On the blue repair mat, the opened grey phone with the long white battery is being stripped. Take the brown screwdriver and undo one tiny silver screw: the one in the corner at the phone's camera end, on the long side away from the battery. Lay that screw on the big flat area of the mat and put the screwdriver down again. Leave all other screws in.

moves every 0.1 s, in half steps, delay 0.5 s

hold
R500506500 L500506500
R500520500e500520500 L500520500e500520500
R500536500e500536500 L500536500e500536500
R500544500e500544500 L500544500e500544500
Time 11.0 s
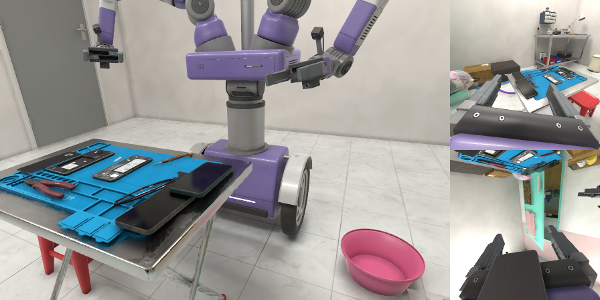C520 R401499482537507407592510537094e404425547 L533514418421510439442519579094e604438445

R500540500e500540500 L500540500e500540500
R500532500e503532501 L500532500e499530503
hold
R500502500 L500502500
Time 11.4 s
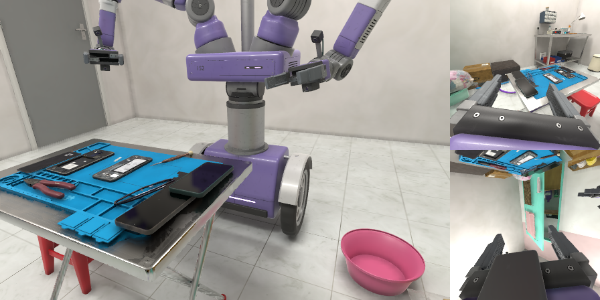C520 R401501482537507407592510537094e404427547 L533516418421510439442519579094e604440445

hold
hold
hold
R513508483505502497460
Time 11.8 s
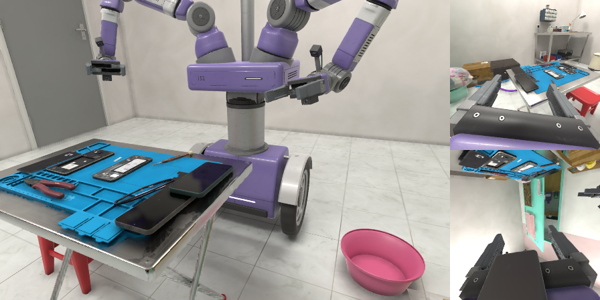C520 R401510482537507407592510537094e404435547 L533525418421510439442519579094e604449445

R527516463511506496460
R541524440518510494460
R552532427523516491460
R555540421527518491460
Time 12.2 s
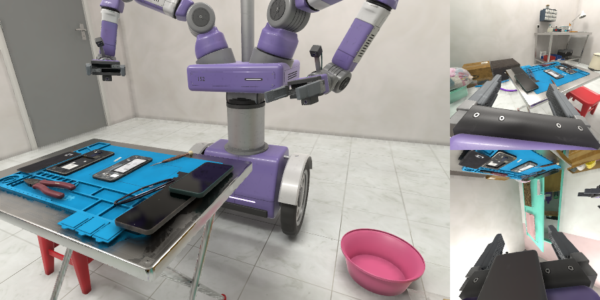C520 R401510482537507407592510537094e404436547 L533525418421510439442519579094e604449445

R555544421530520492469
R553546422530522492500
R553548424530526492500
R550552428533528492500
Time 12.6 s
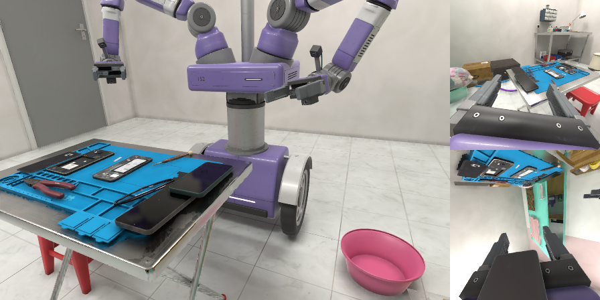C520 R407514472532515406595503532066e405434543 L533525418421510439442519579094e604449445

R550554431535530493500
R548554436534534494500
R544550446532536495500
R530536464524528497500e553492413
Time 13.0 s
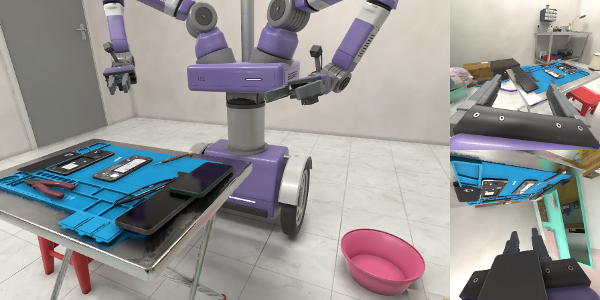C520 R418522457521530407598492519029e406433533 L533525418421510439442519579094e604449445

R518520480515518498500e548488439
R514520489512512497500e566482431
R515520491511512498500e606472409
R513514487509512499500e641472400
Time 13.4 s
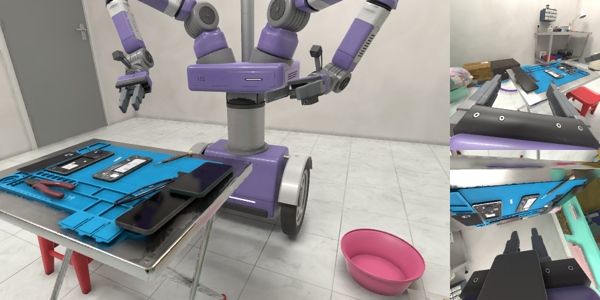C520 R430535440501554416598484491028e411434515 L533525418421510439442519579094e604449445

R512512488509512499500e659484408
R510508485509512499500e674498420
R515510482510514501500e705522430
R522510478512518500500e711538451
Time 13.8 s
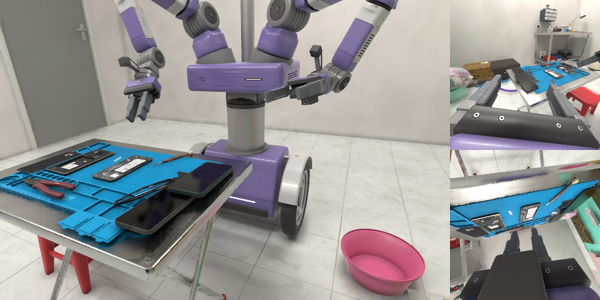C520 R435541436492564424596484477028e423432498 L533525418421510439442519579094e604449445

R523510477512520500500e678544478
R523514477512522500500e633538497
R537520473516526500500e616532510
R552522467521534499500e600524520
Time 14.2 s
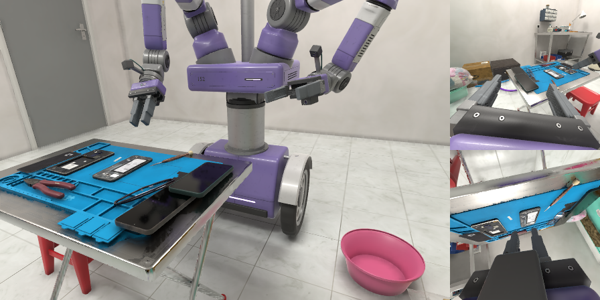C520 R438543433486569429593485467028e455429479 L533525418421510439442519579094e604449445

R564520462520536502500e581518522
R565518461517536501500e551514516
R558514465514532501500e526510508
R546510472510524501500
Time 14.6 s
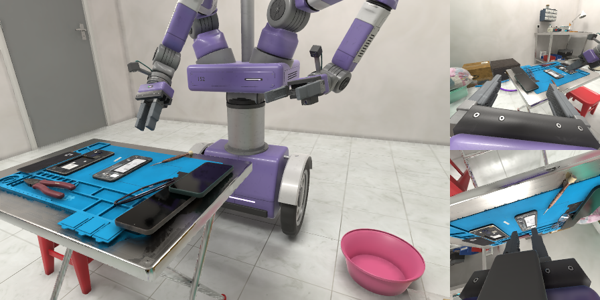C520 R443546428476575438587489453028e492437472 L533525418421510439442519579094e604449445

R534508482507516500500
R522508489504510500500
R510506494502506499500
hold
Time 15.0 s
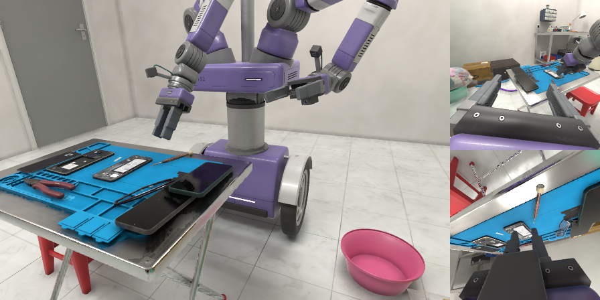C520 R457550419463582457572496431028e509441476 L533525418421510439442519579094e604449445

hold
hold
hold
R498514501500498500500
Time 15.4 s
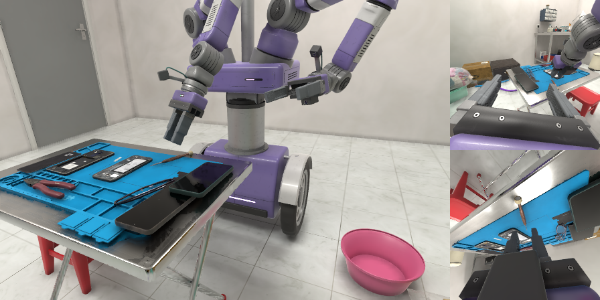C520 R463552415458584465564500423028e510443476 L533525418421510439442519579094e604449445

R497528499e497522490
R497536499e498528489
R497536499e501530490
R498530501e503526493
R500522500e502520496
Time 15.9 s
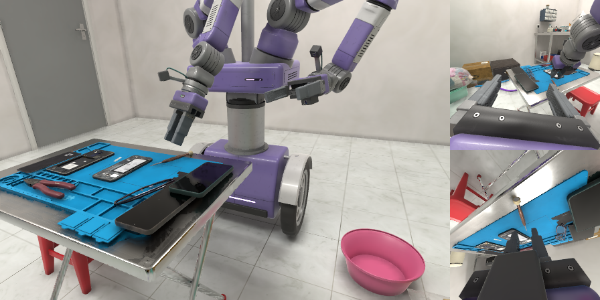C520 R463552415458584465564500423028e510443476 L533525418421510439442519579094e604449445

R500516500e501514497
R500510500e501510497
Re499504498
R500504500
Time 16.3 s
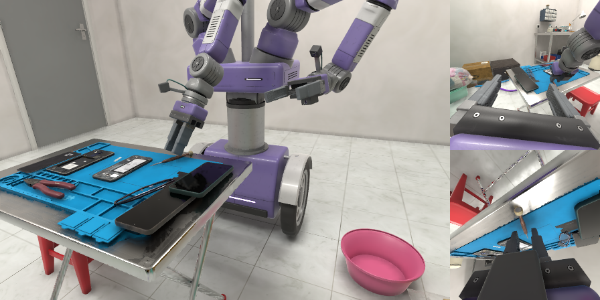C520 R463559415458584465564500423028e510449474 L533525418421510439442519579094e604449445

hold
hold
R500502500500500500472
hold
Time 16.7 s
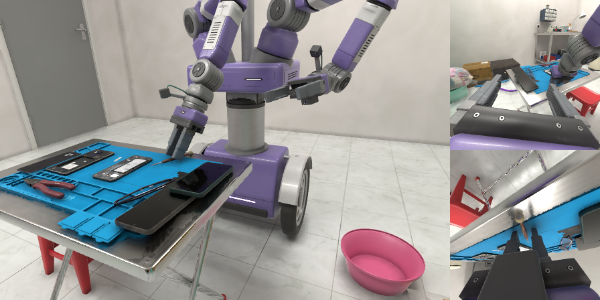C520 R463562415458584465564500423028e510452473 L533525418421510439442519579094e604449445

R500500500
hold
hold
hold
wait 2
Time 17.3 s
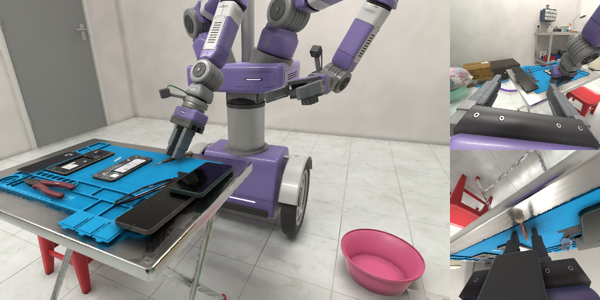C520 R463562415458584465564500423027e510452473 L533525418421510439442519579094e604449445

R495484496504488502500 L500500500500500500460
R488468491509472507500 L500500500500500500460
R478466487516452511500 L500500500500500500460
R473474481520436514500 L500500500500500500460
R470480481519430517500 L500500500500500500460
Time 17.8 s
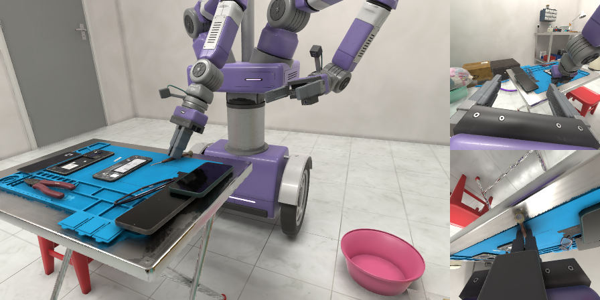C520 R463562415458584465564500423008e510452473 L533525418421510439442519579094e604449445

R472484480517428518500e483498494 L500500500500500500460
R474488480516426519500e500512496 L500500500500500500460
R474492480513426518500 L500502500500500500466
R476492479510426520500
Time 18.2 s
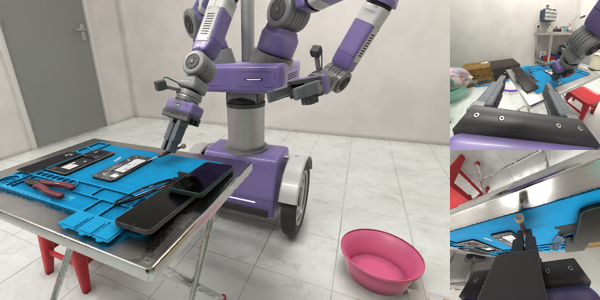C520 R459556413463585462582510443008e506447473 L533525418421510439442519579070e604449445

R479492480508426521500
R479490480504426523500
R477490481502426522500 L498500497
R479492480499426522500 L489500486503500498500
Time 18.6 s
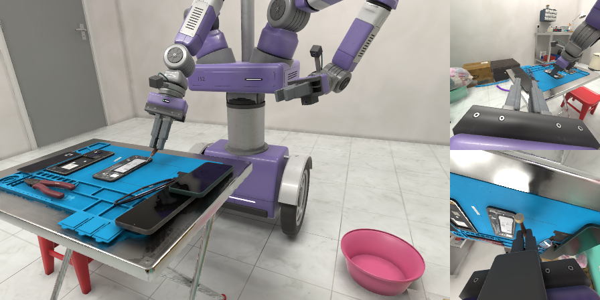C520 R453553409475586456596527496008e501445471 L533525418421510439442519579012e604449445

R480492482497426523500e478536487 L475502470505500497500
R481490483494428525500 L461506454509498495500
R482490485490428527500 L451510441512498493500
R481488483488428526500 L445508435513498490500
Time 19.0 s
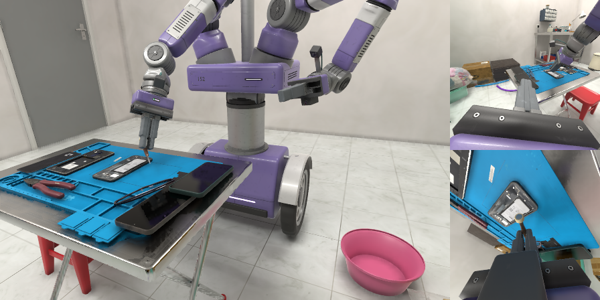C520 R448551404487585449578540548008e502453469 L533525418421510439442519579000e604449445

R480490486486428527500e463532489 L444508433513498490500
R480488486482430529500 L446508432514498492500
R481488488480430528500 L448510433514498492500
R479486489478432529500 L447510434513496490500
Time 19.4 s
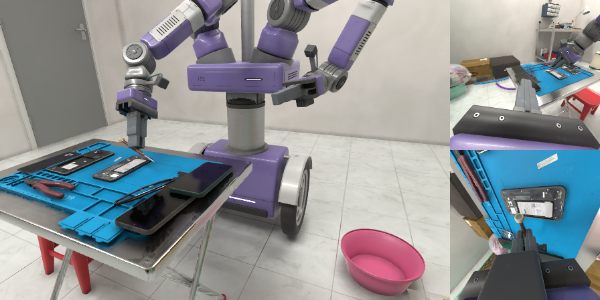C520 R445550401500583445540550576008e497459467 L528526412422514439442517579000e599448442

R478488490476432530500e455526494 L447510434513496490500
R479488489472434531500e455530499 L448510433513496490500
R479488492470436532500e452530498 L450510435514496492500
R475486494468438533500e452526501 L447510434514498492500
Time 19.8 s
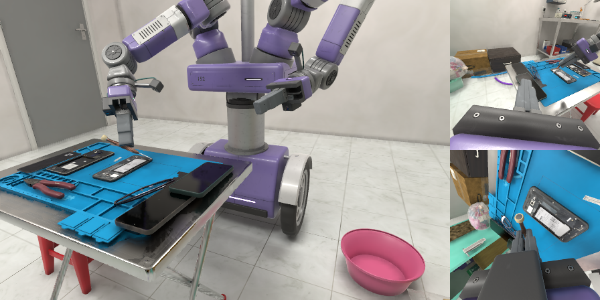C520 R440547398516578440479562575008e490465465 L515528396424526441442513580000e589444437

R474488495466438532500e444530503 L450512435514498489500
R474488495464440533500 L448508433514496489500
R473492497462442534500 L448508433513496490500
R472492496459444533500e433514512 L448508433513496490500
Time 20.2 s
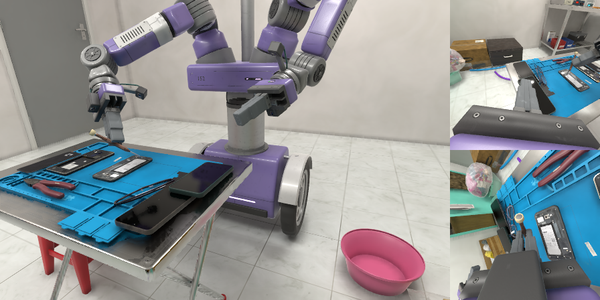C520 R435544396530572437434563541008e480471464 L503530381427537442441509580000e578443433

R468494498459446533500e428514515 L450510435514496489500
R470496497460452531500 L447508434513496490500
R477502500466460525500 L452510435513496490500
R481506500473470521500 L459506443511496491500
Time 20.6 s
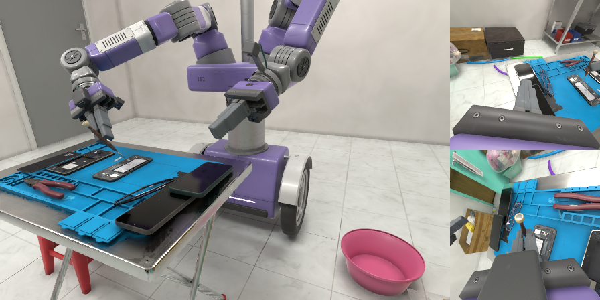C520 R430541395542565437412547490008e468477465 L491533367432548445439505579000e568445430

R484512500479480515500 L471508455508496493500e459554494
R490514499487488510500 L480506470504496495500e463534496
R495514499494494506500 L486506480502498496500e477526500
hold
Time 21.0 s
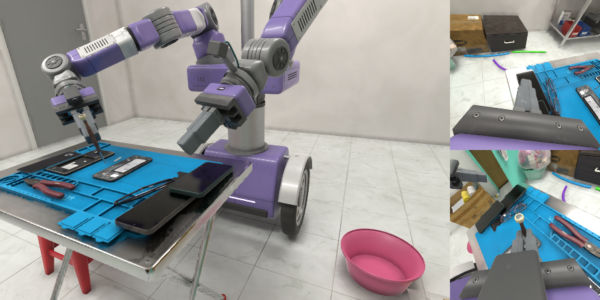C520 R423541394552557437417517447008e454480468 L479535353437558449438502578000e560455427

R498502501
R499500503500500500500
R500500500
hold
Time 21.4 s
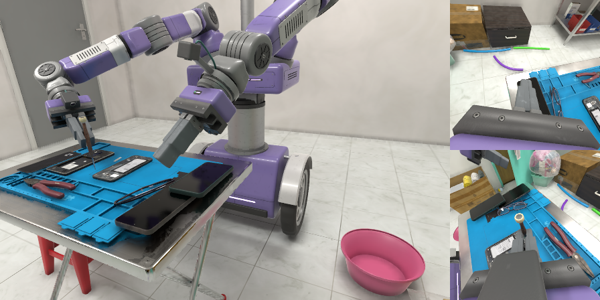C520 R421543394555555437425501434008e445485472 L473536344441564450435500576000e553468426

R500500500
hold
R500498500499506498500
R499498503499512498500
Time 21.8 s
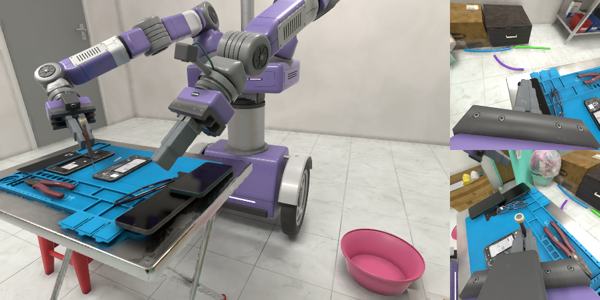C520 R420544394555555437425500434008e445485472 L473536343442564451435500576000e551469426

R501500502500526500500
R503500501500538500500e579460469
R503498501500552500500e587442469
R503500501500562500500
R504502500501572502500
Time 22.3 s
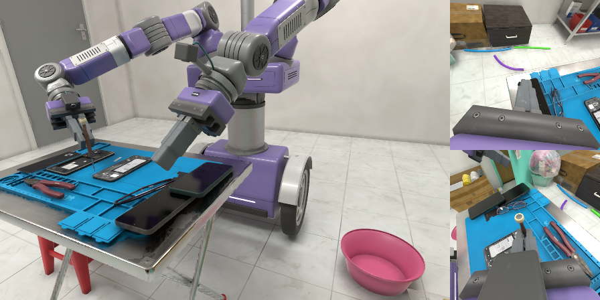C520 R420544394555554436424500435008e446485472 L473536343442564451435500576000e551469426

R501502502503574501500
R500502504502556499500
R499502503500534500500
R497500499500522500500
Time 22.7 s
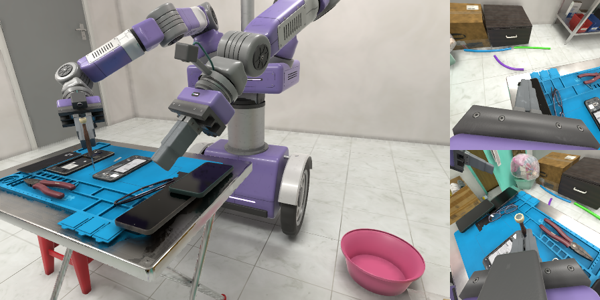C520 R420543394540554425412500453008e461477466 L473536343442564450435500576000e551470426

R499500498500518500500 L499500498
R502500499500518500500
R502500499501520502500e533502504
R498504504503520501500e551532507
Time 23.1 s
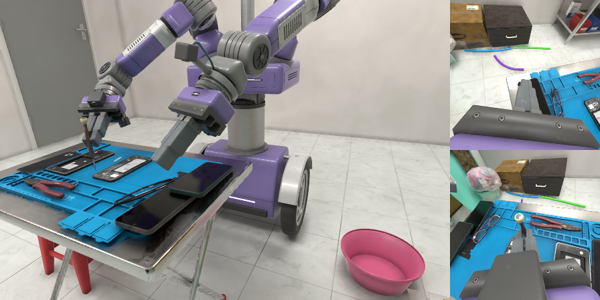C520 R421543395495554416400500506008e481467464 L473536343441564451435500576000e551469426

R494504506502520499500e579594520
R502500499498536501500e600608536
R508496490497560502500e585548533
R506500494498574501500e553488519
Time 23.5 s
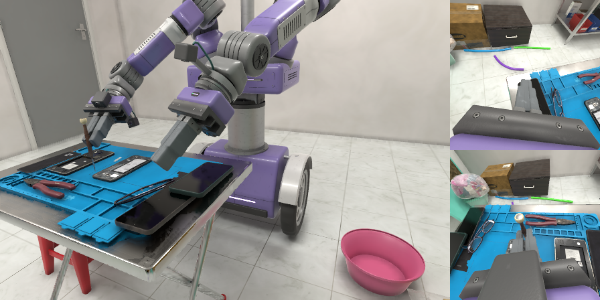C520 R421544395482554418402500521008e487466464 L473536343441564451436500576000e551470426

R502502499500572500500e511450498 L500500500
R502502499500568500500
R503502498500566500500e431434474 Le502500499
R502498496500564500500e412462473
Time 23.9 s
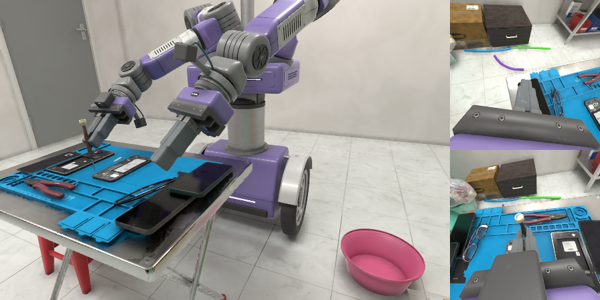C520 R421544395467555423408500539008e502481468 L473536343442564451436500576000e551470426

R499496498500556500500e410496477
R498498501500544500500
R498500501501530502500e444538492
R501500502501518502500
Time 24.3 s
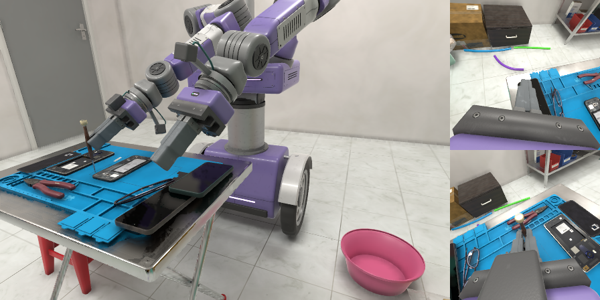C520 R422545394433554450441500580008e506473469 L473536343442564451435500576000e551470426

R497500502500510500500
hold
R500500500
hold
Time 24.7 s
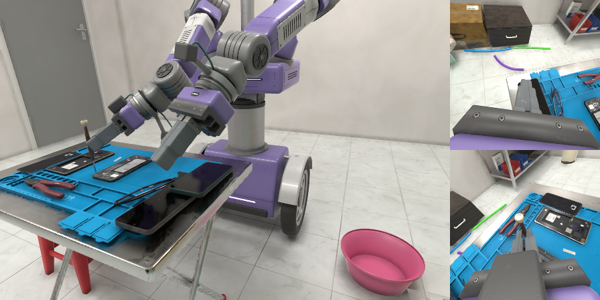C520 R422545394419555478475501597008e488471464 L473536343442564450435500576000e551470426

hold
R502502499
R502504499499500503500
R500504500
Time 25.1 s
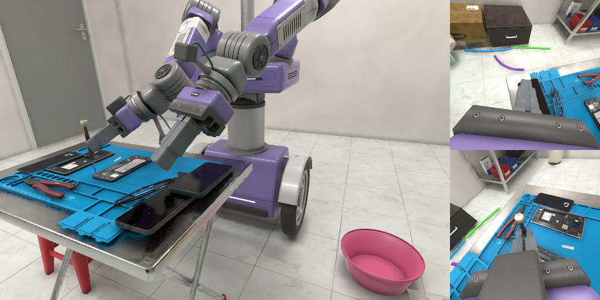C520 R422545394417554489487500599008e483475464 L473536343442564451435500576000e551470426

Re492500498
R500502500
hold
R500502500
R500502500
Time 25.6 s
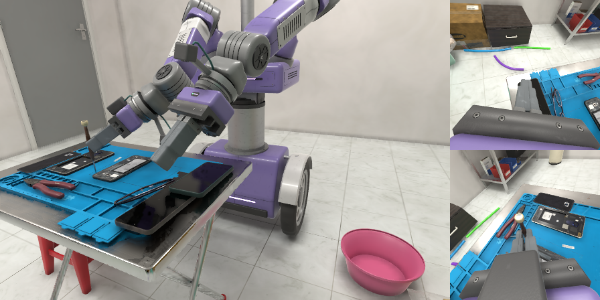C520 R422545394416554489487500599008e483476464 L473536343442564451435500576000e551470426

hold
R500502500
hold
hold
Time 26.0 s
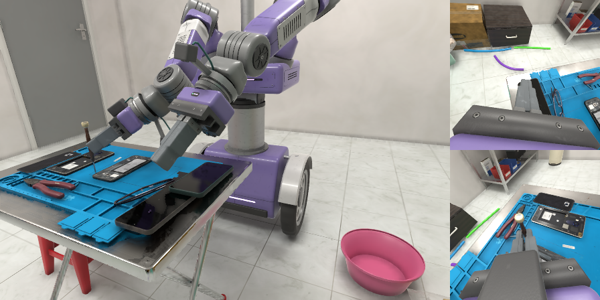C520 R422546394416553489487500599008e482476464 L473536343442564450435500576000e551470426

hold
Re491496501
Re478492499
Re474492499
Re475492501
Re477496500
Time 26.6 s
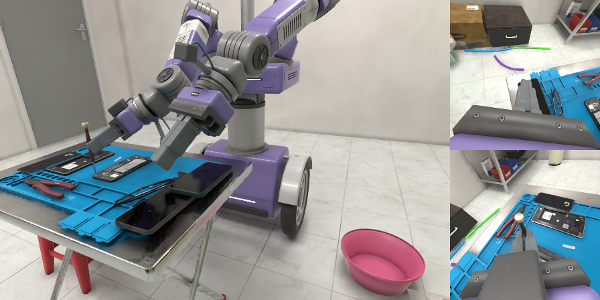C520 R422546394416553489487500599008e482477464 L473536343442564450435500576000e551470426

Re478496502
Re477500500
R500506500
R500508500e487508501
